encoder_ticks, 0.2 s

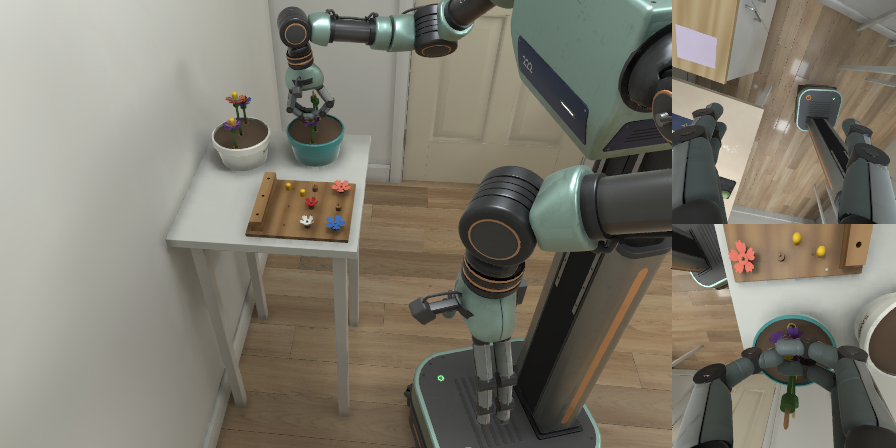R joints 11 42 88 44 -107 17, 432 -471 147, -12 3 -99, 94 -30 -12, 0, tips 0 -9 128, 12 1 126, -12 1 126. L joints -14 120 130 -76 60 -50, 368 364 336, 0 0 -100, 0 -100 0, 126, tips 0 75 145, 12 -74 147, -12 -74 147. Torso joints 845. Base. Camera 586 713 931, -12 -71 -69, -98 19 -2
2179,2528,3044,2545,836,2236,0,0,-9,128,12,1,126,-12,1,126,1887,3413,3525,1188,2732,1476,126,0,75,145,12,-74,147,-12,-74,147,845,0,0,2048

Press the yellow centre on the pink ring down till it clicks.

2177,2523,3035,2544,834,2234,0,0,-6,129,12,3,130,-12,4,130,1881,3435,3523,1204,2717,1472,126,0,75,145,12,-74,147,-12,-74,147,843,0,0,2048
